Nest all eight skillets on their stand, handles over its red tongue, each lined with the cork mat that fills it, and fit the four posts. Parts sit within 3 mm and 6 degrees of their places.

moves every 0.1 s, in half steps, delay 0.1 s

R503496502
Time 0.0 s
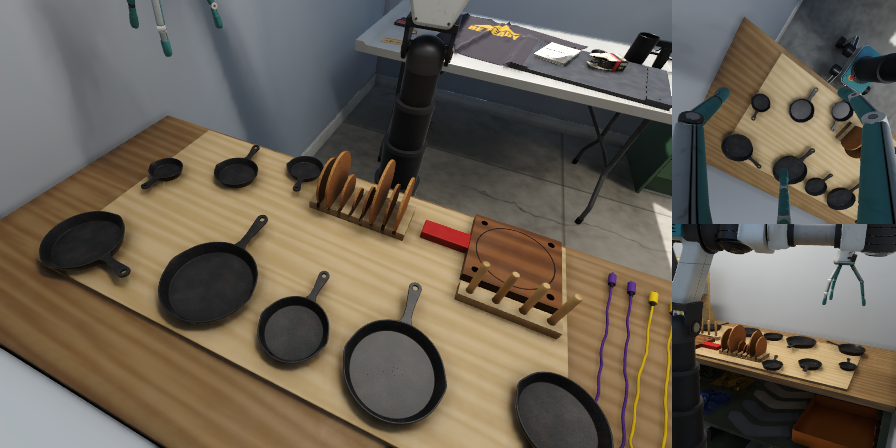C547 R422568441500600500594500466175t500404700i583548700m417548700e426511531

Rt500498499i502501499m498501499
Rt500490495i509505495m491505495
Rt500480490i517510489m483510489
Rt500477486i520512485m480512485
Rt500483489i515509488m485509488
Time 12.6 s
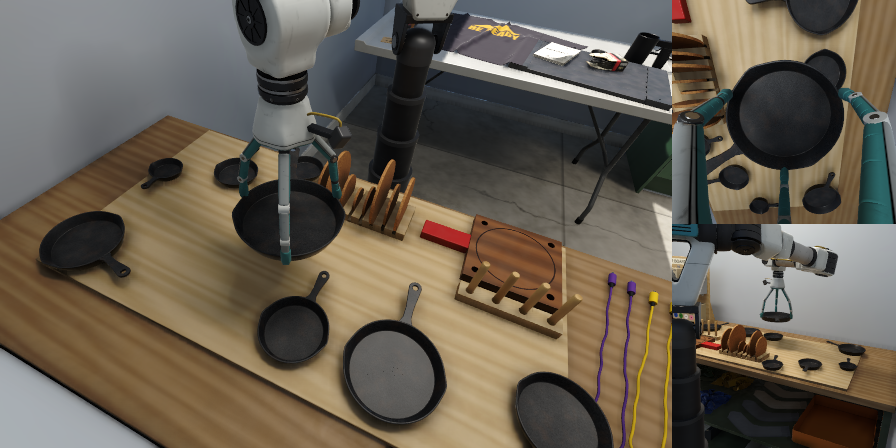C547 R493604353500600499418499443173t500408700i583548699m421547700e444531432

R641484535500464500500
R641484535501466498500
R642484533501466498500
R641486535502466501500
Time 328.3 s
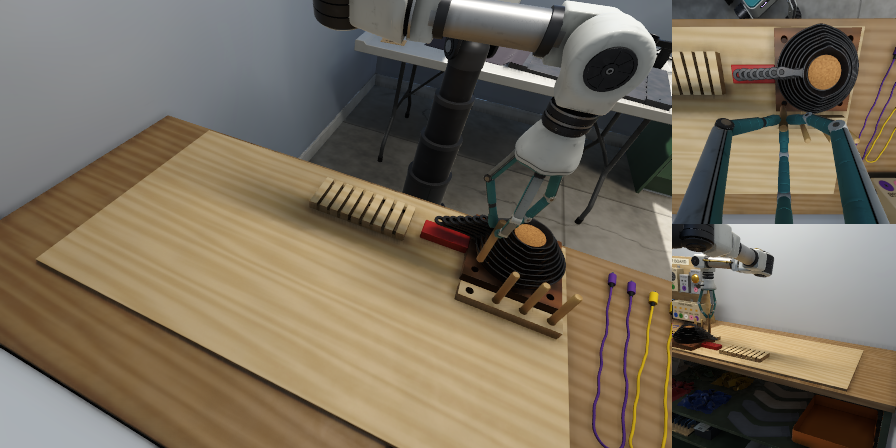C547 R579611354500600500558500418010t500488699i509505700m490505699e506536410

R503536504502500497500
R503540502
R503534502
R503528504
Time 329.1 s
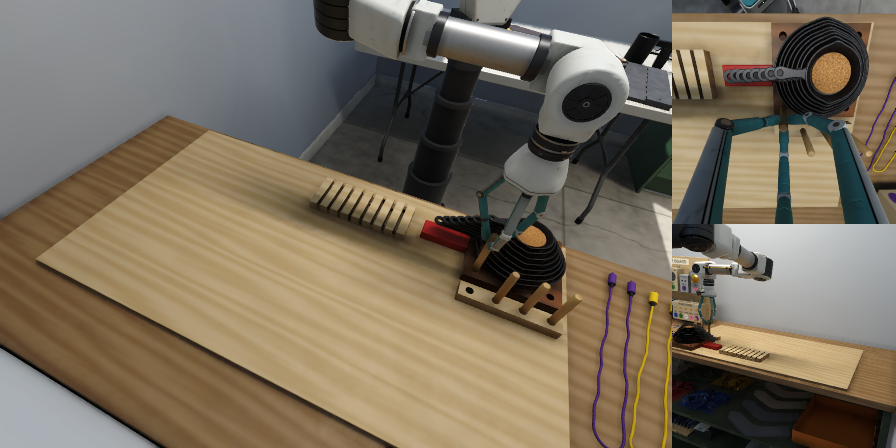C547 R580621354502600501558500419010t500488699i509505700m490505699e507541411

R503512504
hold
R502500501
hold
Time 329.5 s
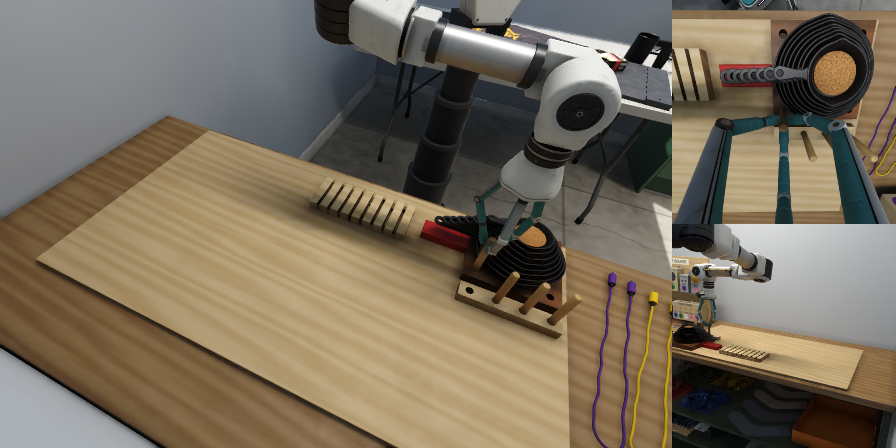C547 R580623354502600501558500419010t500488699i509505700m490505699e507542411

hold
hold
Rt500503499i496497498m504498499
R501494503t500499500i500500501m500500501
Ri501501500m499500500
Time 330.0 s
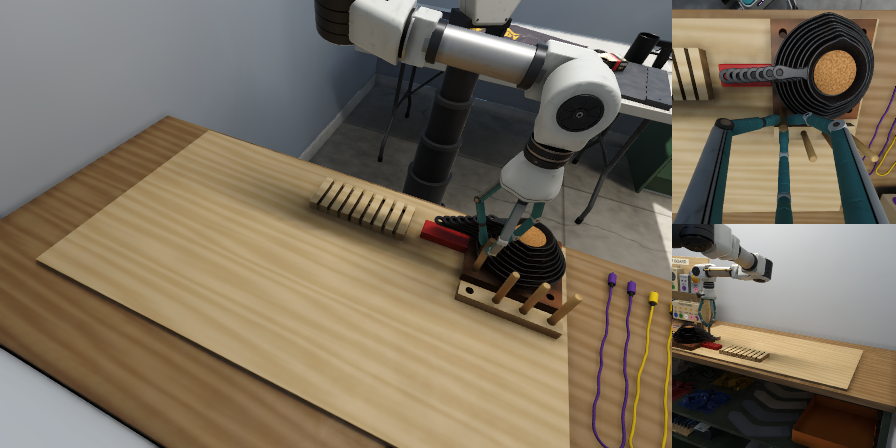C547 R580623354502600501558500419011t500487699i510505700m490506700e508542411

R501490503t500499500i501501500m499501500
R501484503t500498500i502501499m498501499
R503474504t500497500i502501500m498501500
R503462504t500492500i508505500m493504500
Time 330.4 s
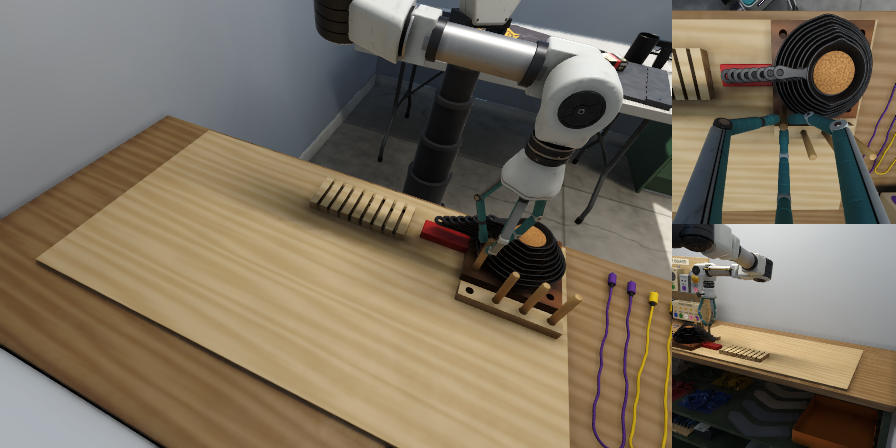C547 R580621354502600501558500418016t500484699i512507700m488507699e507541411

R503452499i508505500m493504500
R506452490
R511460472
R520476440499498502500
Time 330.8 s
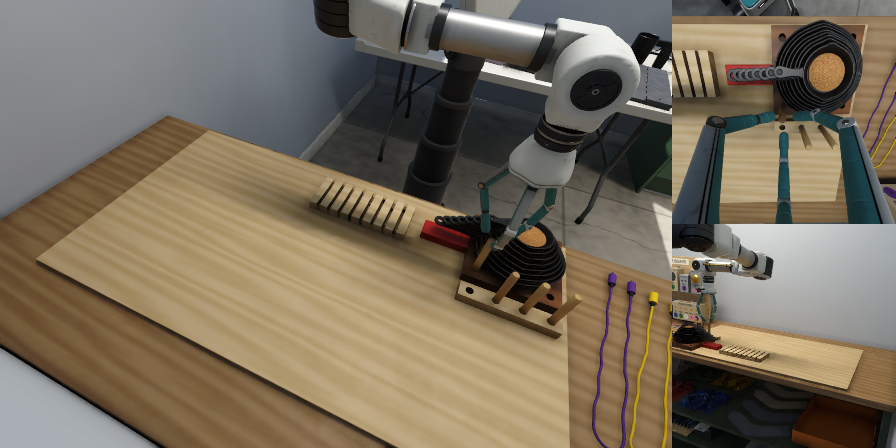C547 R581614351502600501558500419032t500478699i520512700m481511700e508538409

R526492416e569488463
R527500414498500503500
R524504428
R515500456
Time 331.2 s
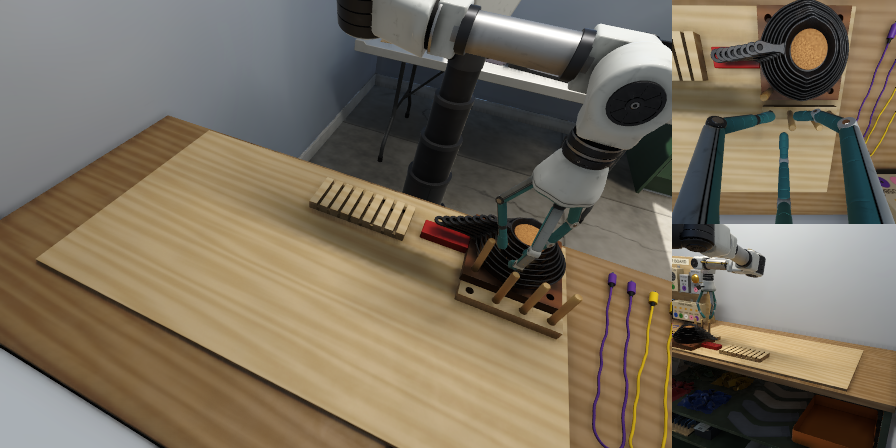C547 R584614339500600501558501419032t500478699i520512700m481511700e519537404

hold
R501498494
hold
hold
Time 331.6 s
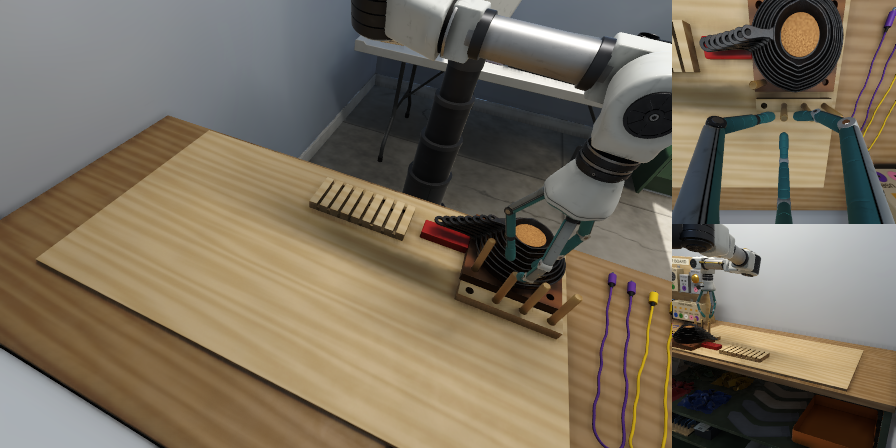C547 R585614336500600500558500419032t500478699i520512700m481511700e521537403

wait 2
R501510503i499499500m501500500
R502522501t500504499i493496498m506497498
R502538501t500502500i498498500m502499500
R502544501t500501500i498499500m502499500
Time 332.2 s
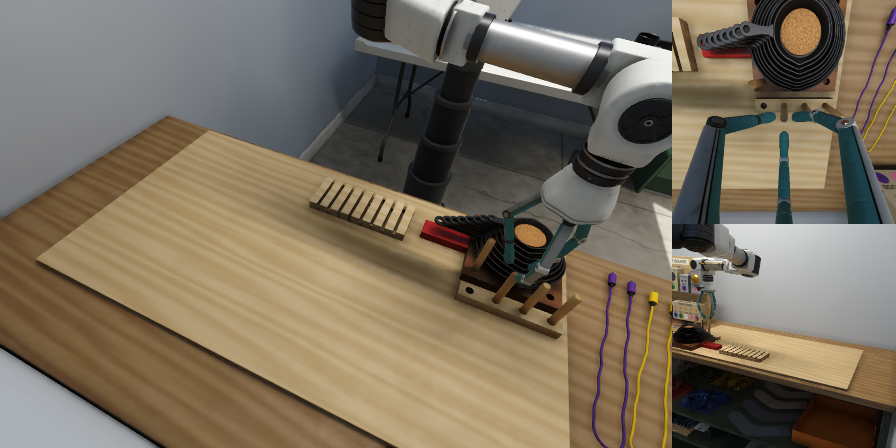C547 R585617336500600500558500419024t500480699i516509699m485509698e522538403

R501542503t500505499i494497498m506496498
R501534503t500501500i499499500m501500500
R501522503t500504499i495497499m504497499
Rt500499501i503502502m496502502
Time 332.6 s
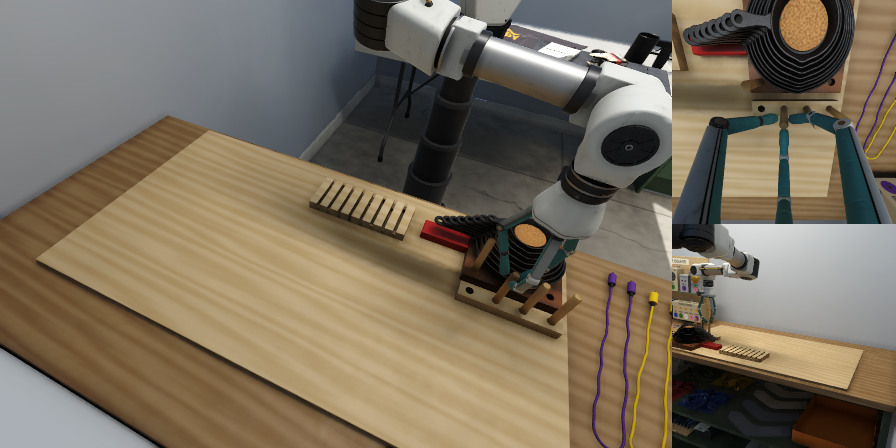C547 R585624336500600500558500419017t500484698i512507698m488507698e523541404

Rt500499501i503502501
hold
hold
Rt500505500i495497500m505498500
Ri495497500
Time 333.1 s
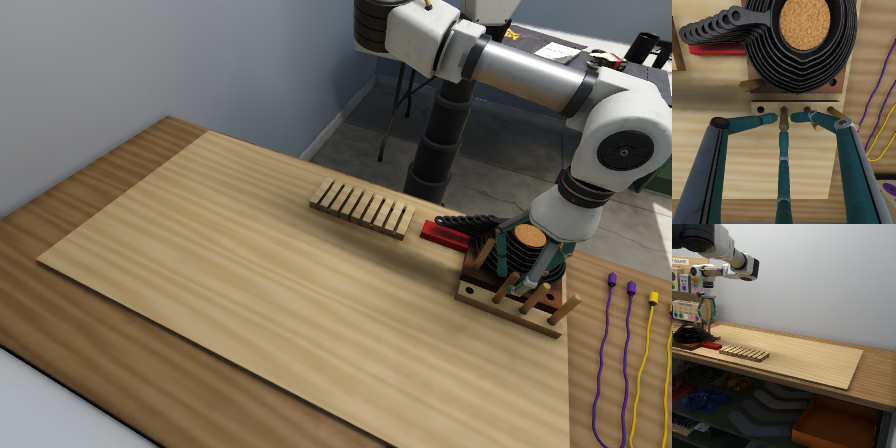C547 R585625336500600500558500419023t500482700i516509700m484509700e523542404

Rt500505500i495497500m505497500
Rt500501500i499499500m501499500
Rt500505499i494496498m506496498
Rt500507497i491495496m509495496
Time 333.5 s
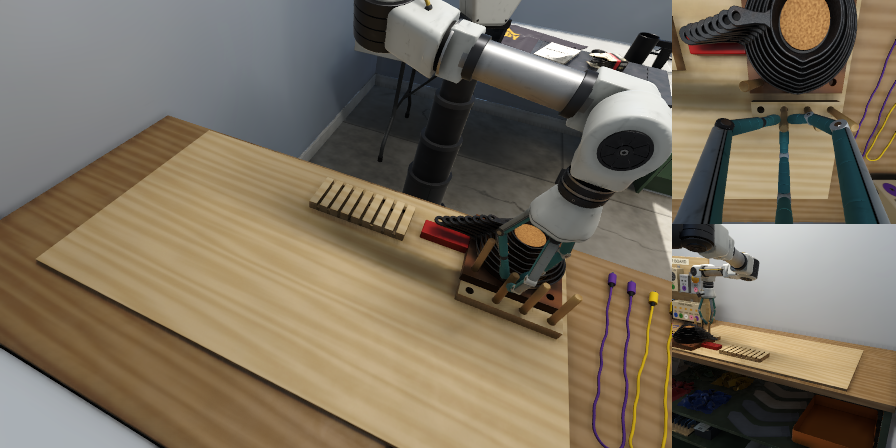C547 R585624336500600500558500419013t500487700i511506700m489507700e523542404

R501488503
R503472504t500507498i491495497m508495497
R503446504i492495497
R502420508
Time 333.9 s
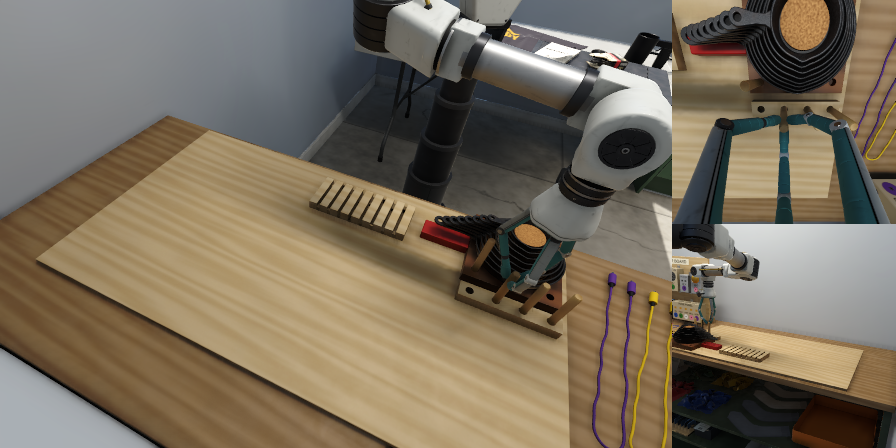C547 R585622336500600500558500419010t500489699i509506699m490506699e522540404

R504402521e480456496
R510394544
R514396570
R518410595
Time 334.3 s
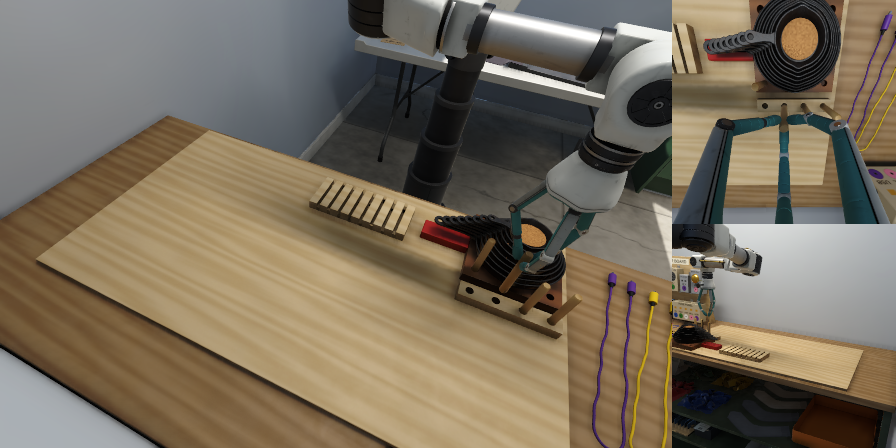C547 R585608339500600500558500419010t500489699i509506699m490506699e518534404

R521428610
R523444623
R525458628
R525470633e466494516
